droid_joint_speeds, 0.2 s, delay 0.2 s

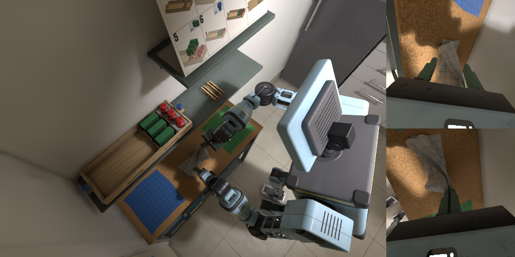R joints 111 9 -89 85 -122 79 5, 593 28 842, 41 7 -91, 87 -32 37, 3. L joints 43 8 -8 119 16 -85 -94, 561 186 811, 67 -24 -70, 66 -23 71, 64. Torso joints 365. Base. Camera 415 452 1978, 22 -38 -90, -90 -43 -4

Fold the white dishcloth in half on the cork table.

[0.00, 0.00, 0.00, 0.01, 0.00, 0.00, 0.00, 0.98, -0.31, -0.18, 0.15, -0.01, 0.02, 0.57, 0.17, 0.49, 0.000, 0.000, 0.000, 0.00]
